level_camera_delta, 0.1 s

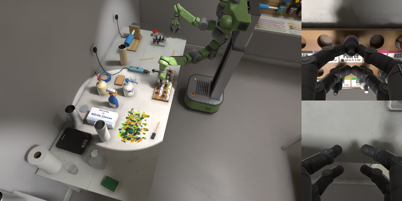R 269 1238 1808, -3 100 -1, -99 -3 15, 28, tips 19 -22 147, 18 22 147, -18 22 147, -18 -22 147. L 106 1261 1088, -3 100 3, 25 -2 97, 12, tips 19 13 147, 18 -15 146, -18 -7 144, -18 6 144. Base. Camera 1328, 1 82 58, 100 -1 0

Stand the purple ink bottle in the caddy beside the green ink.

R500500500500500500499t500500500i500501499m500500500r500500500 L500501500500500500488t499495498i501508497m500503499r500497499 B500500500
